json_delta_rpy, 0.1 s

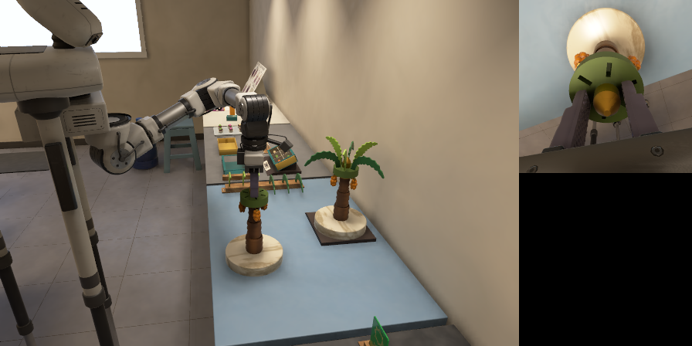R 568 -292 228, 0 0 -100, -44 -90 0, 35. Base. Camera 204 -1087 674, 39 82 -41, 90 -43 0

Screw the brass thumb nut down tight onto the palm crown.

{"arm": {"position": {"x": -0.2, "y": -0.7, "z": 0.6}, "rotation": {"roll": 0.0, "pitch": 0.3, "yaw": 11.2}}}
